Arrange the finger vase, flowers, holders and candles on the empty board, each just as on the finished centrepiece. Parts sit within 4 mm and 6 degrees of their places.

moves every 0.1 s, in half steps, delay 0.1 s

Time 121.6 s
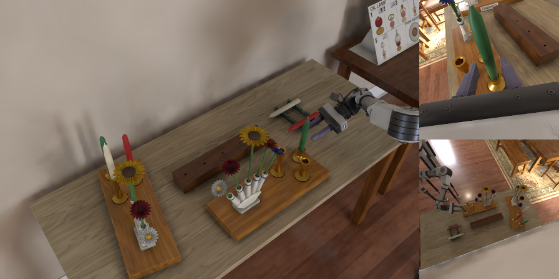C546 R587764509417543464460499592040e633696450

R503518564523500468500
R492528570528500463500
R489532573528500461500
R487530573528500461500
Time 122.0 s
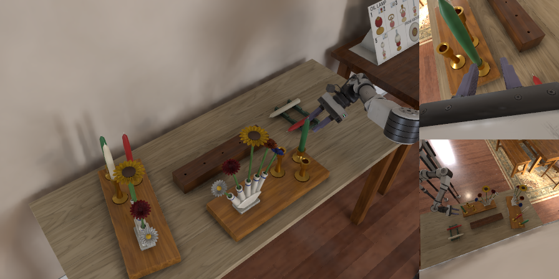C546 R589766521428563471459495591040e632700452

R484530572530500460497
R484530570530500462500
R484528570530500462500
R484528572528500463500
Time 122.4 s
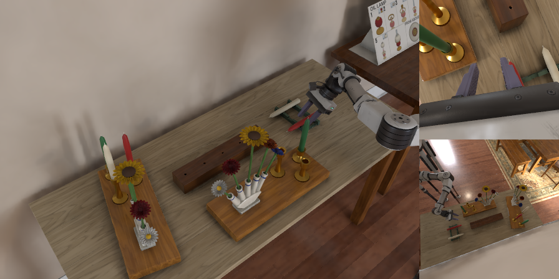C546 R586772535449585486456488589040e630709456

R484526572528498463500
R484526572528500463500
R484526572530500462500
R484524572530500462500
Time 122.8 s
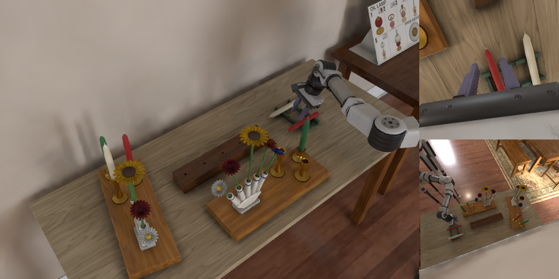C546 R583778550473596503452484586037e628718463

R486524571530498462500
R484522572528500463500
R484520572528500461500
R484518572528500463500
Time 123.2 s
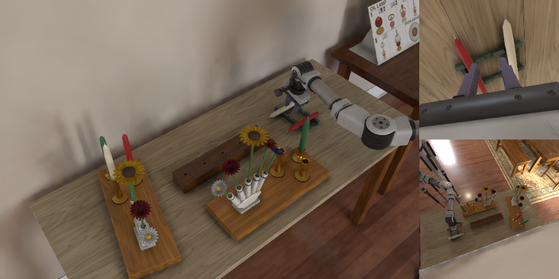C546 R579782565500597523446480582037e628727475

R486518568526498465500
R489514543519498478500
hold
hold
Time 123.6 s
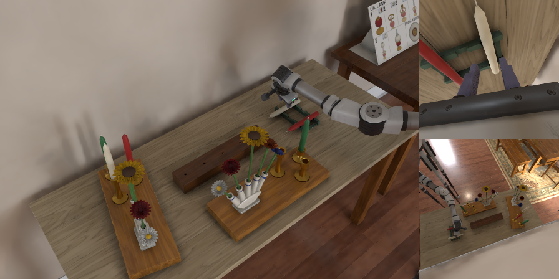C546 R577786578522589539441480578037e631731494

R500498498500500500500
hold
hold
hold
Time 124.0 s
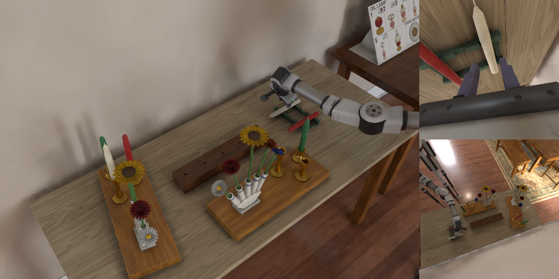C546 R577786578522589540441480578037e631731494

R506522509
R512546522
R517560529
R515554528
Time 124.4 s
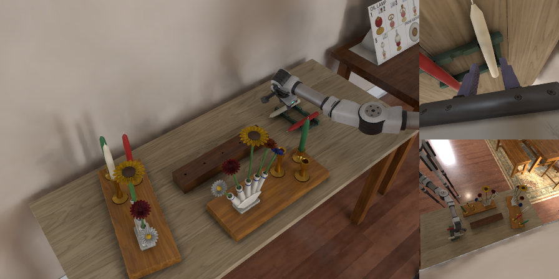C546 R578792580522589540441480578037e632733496

R512546522
R509536517
R504520509
hold
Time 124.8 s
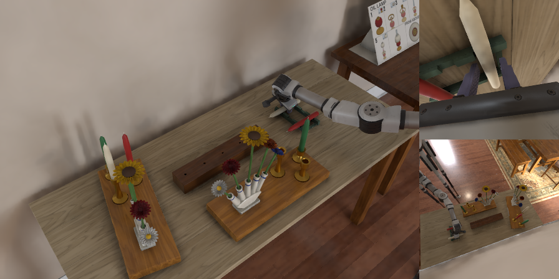C546 R581800585522589540441480578037e634737501

hold
R500500500500498500463
R500500500
hold
hold
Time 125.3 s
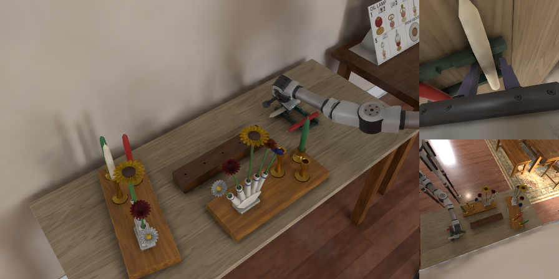C546 R581800585522589540440480578037e635737501

hold
hold
hold
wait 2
Re505512503
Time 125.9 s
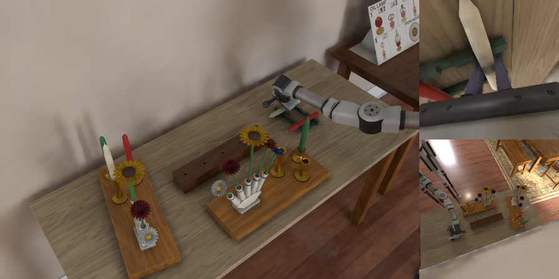C546 R581800585522589540440480578020e635737501

Re507522507
Re510524508
Re510522508
Re510520508
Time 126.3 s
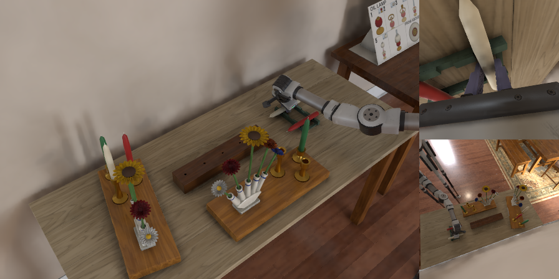C546 R581800585522589540440480578020e636741502

Re510520510
R500498500e510518510
R500476498e500504500
R499446496498502502500
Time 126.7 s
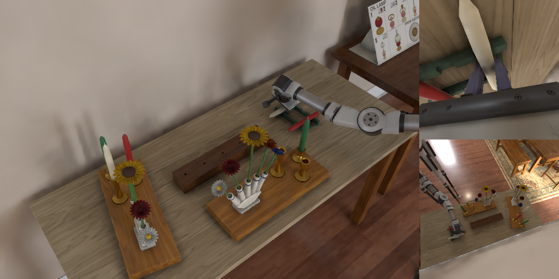C546 R581800585522589540440480578020e638745504

R488424476496506513500
R472418448494510523500
R457418420492514534500
R451416405491518540500
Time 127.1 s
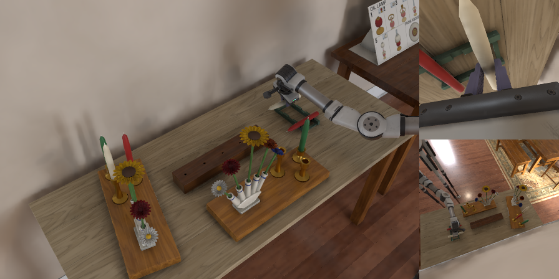C546 R577785578513592536447476581020e635743497

R448416400490520544500
R447416398488520545500
R446416400488518545500
R446416400488518545500
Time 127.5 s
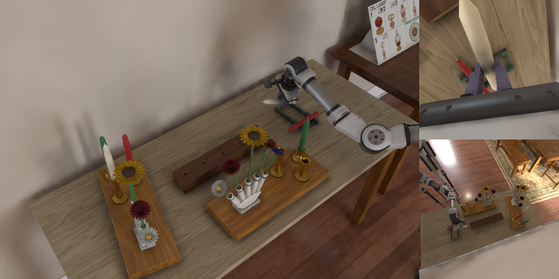C546 R567768558489595529467469589020e631740479

R450416399490518544500
R453420397490518544500e505488414
R463428395490518544500
R475438393488518545500
